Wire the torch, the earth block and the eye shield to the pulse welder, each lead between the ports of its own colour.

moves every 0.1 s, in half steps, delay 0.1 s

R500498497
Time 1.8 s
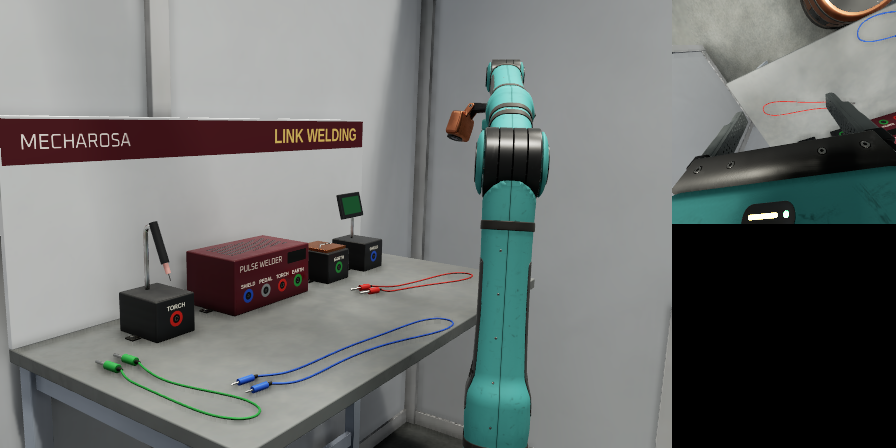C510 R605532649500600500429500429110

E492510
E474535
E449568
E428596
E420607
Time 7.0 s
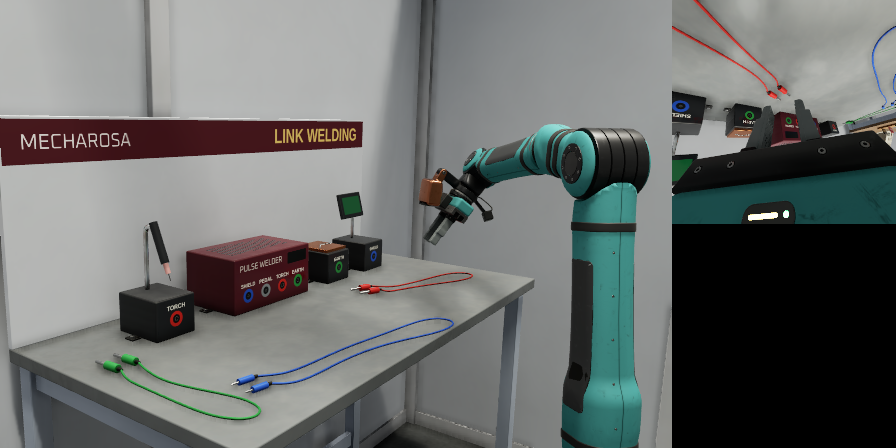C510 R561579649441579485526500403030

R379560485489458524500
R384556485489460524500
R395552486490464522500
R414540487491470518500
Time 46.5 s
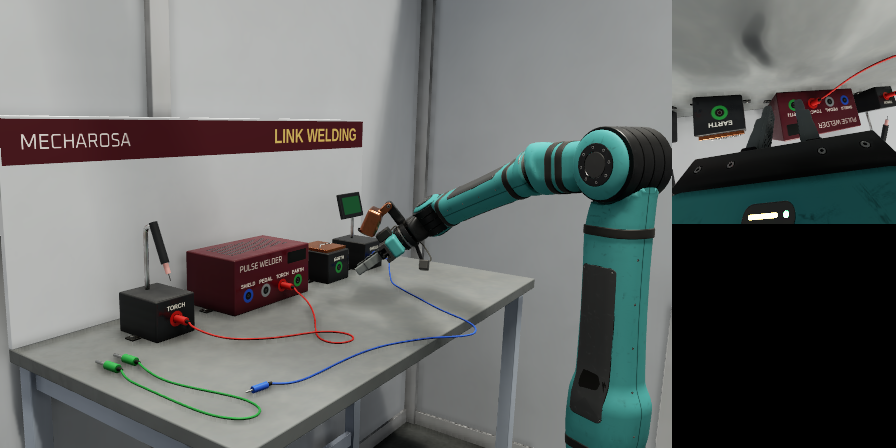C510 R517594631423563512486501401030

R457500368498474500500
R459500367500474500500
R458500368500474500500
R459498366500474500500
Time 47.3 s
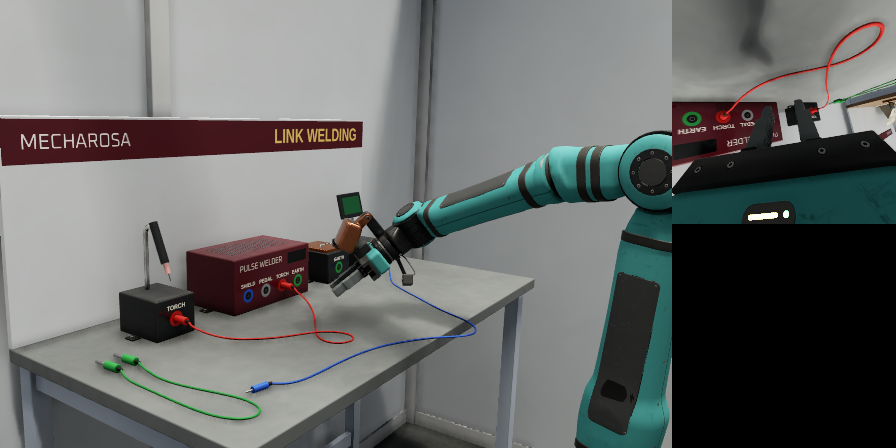C510 R502595585423563488516500401030

R459500368500476500500
R460500368500474500500
R460500368500474500500
R460500369498474499500
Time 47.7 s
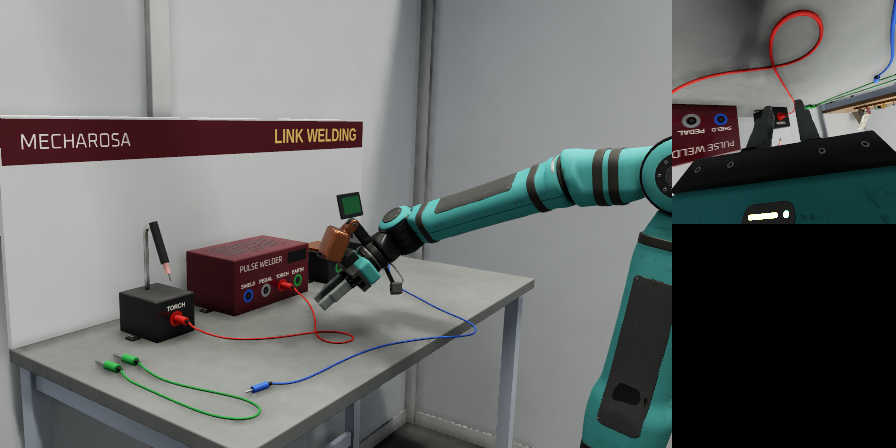C510 R495595562426564477531501405030

R459498367498474499500
R460498369498474499500
R459498367500474500500
R461500368499476502500
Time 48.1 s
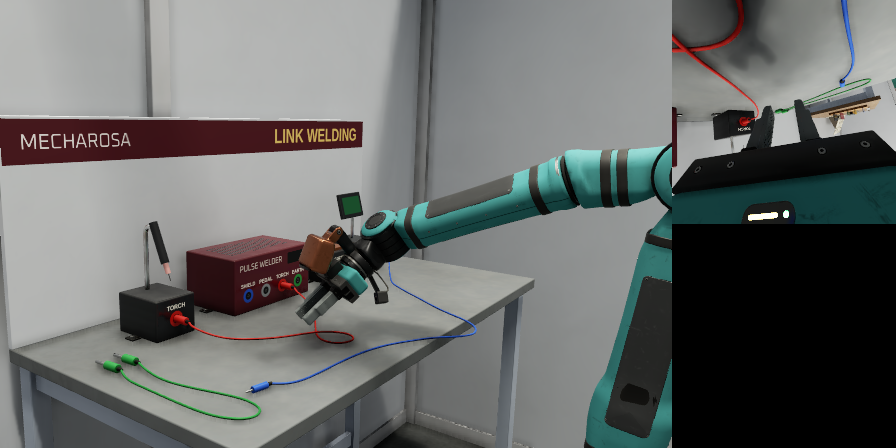C510 R487596539431564466545500411030

R460500369499476502500
R461506370499474502500
R460512370500470500500
R466522378498470499500
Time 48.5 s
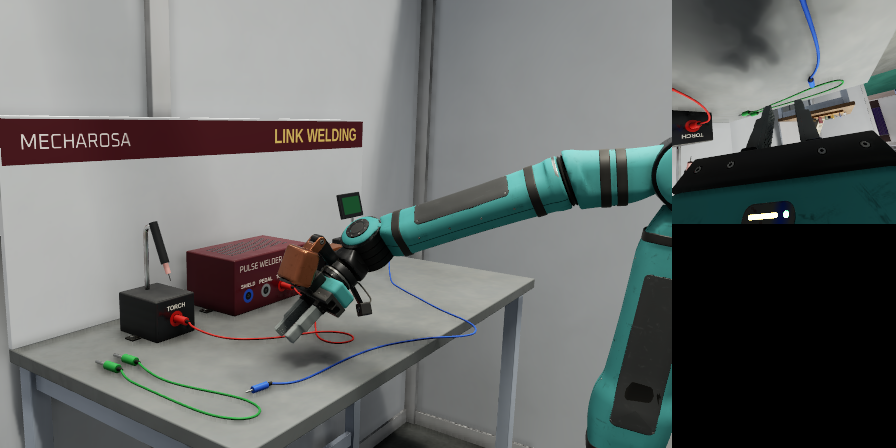C510 R481597516437564456557501418030

R473526395497470500500
R482524424497476500500
R490514459
hold
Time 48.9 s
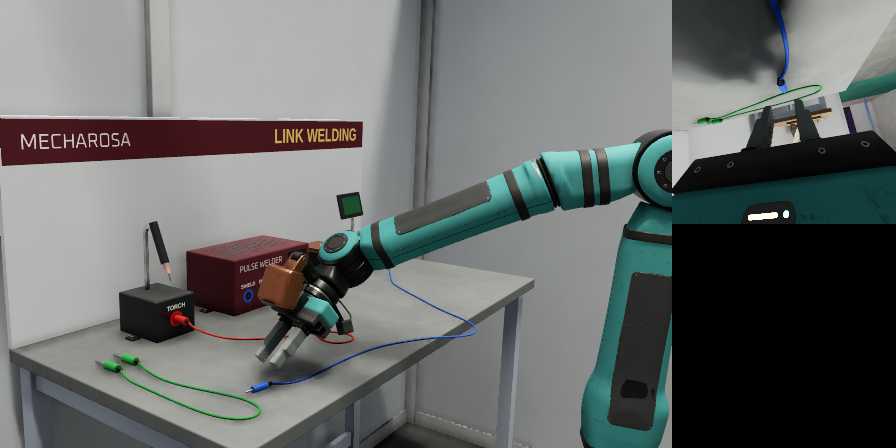C510 R476601499445564446570500429030

R500498497
R501498499
R501498499
hold
R501500499500500500492
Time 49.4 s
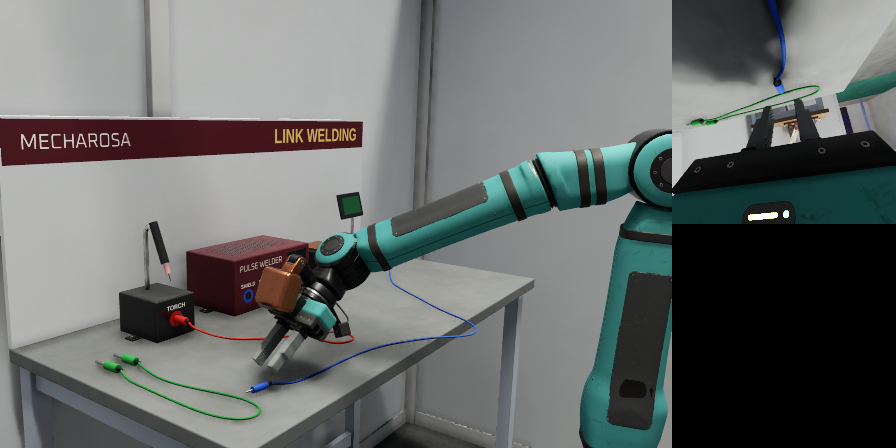C510 R476602498446564445571500429030

R497514497
R493532493
R492538491
R493534493501502501500
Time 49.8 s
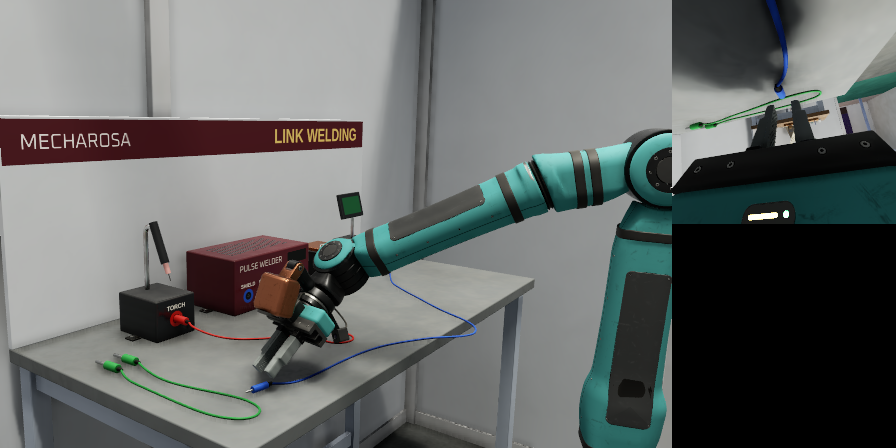C510 R475605498446564445571500429022

R497522494
R500514497
hold
hold
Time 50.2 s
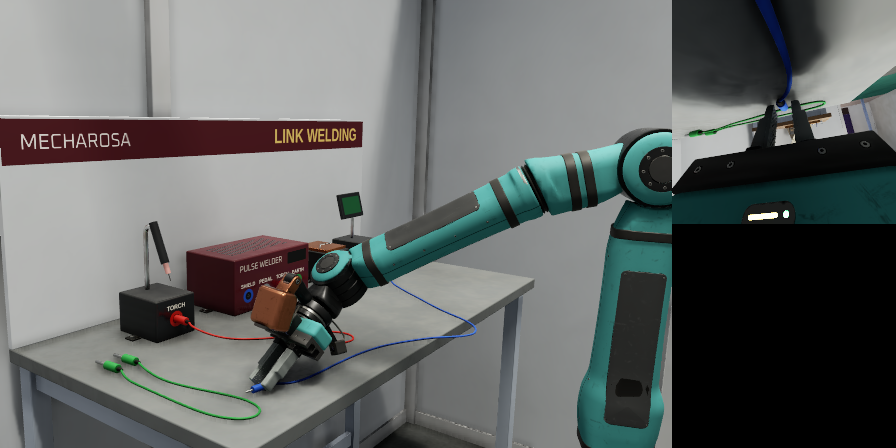C510 R474610497445564446570501429022

hold
R503498500500500500478
hold
hold
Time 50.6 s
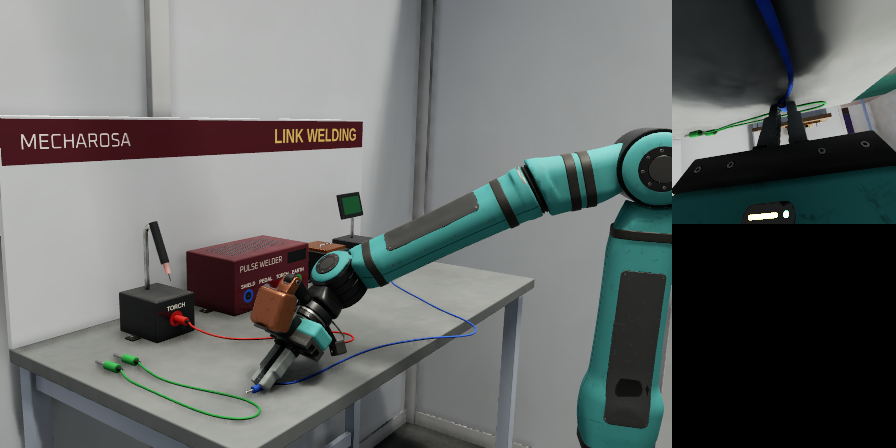C510 R474610497445564446570501429010

hold
R503490500
R503478500
R503458500
R503440500
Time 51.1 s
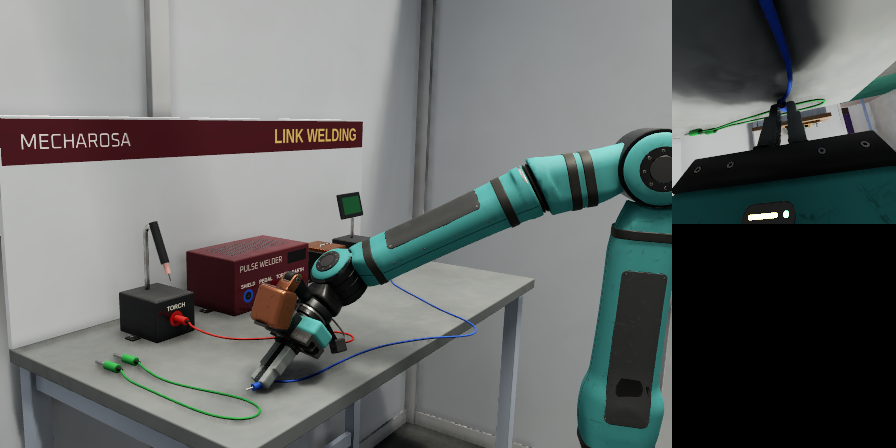C510 R474608497445564446570500429010

R503442500
R501460499
hold
hold
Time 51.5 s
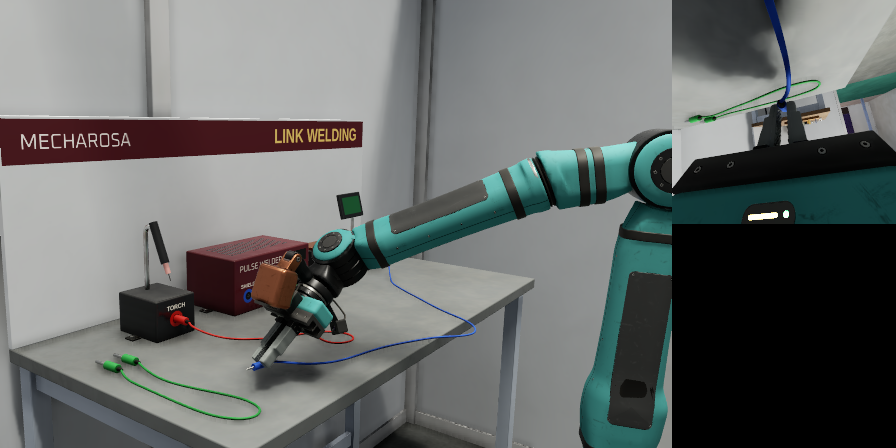C510 R474600497445564446570501429010

hold
hold
R502490524499510501500
R499484550499522501500
R498476579500534500500
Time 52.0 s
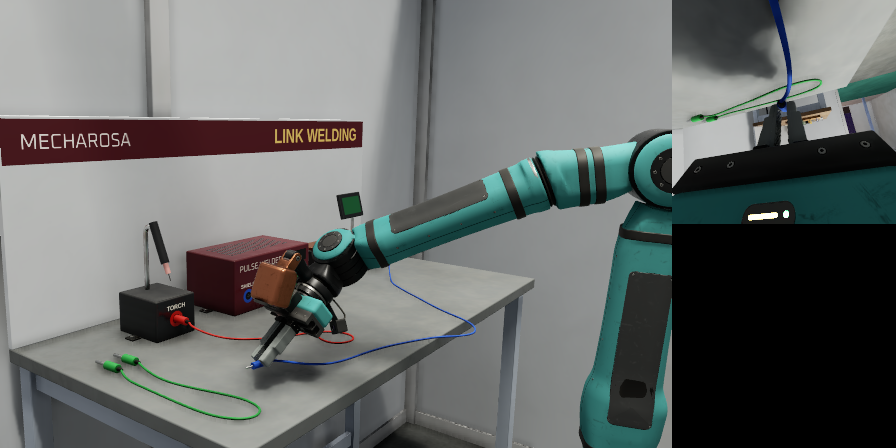C510 R473599499444564448568500427010

R497476594500542500500
R496478604500546500500
R496484610502548501500
R497492613502548501500
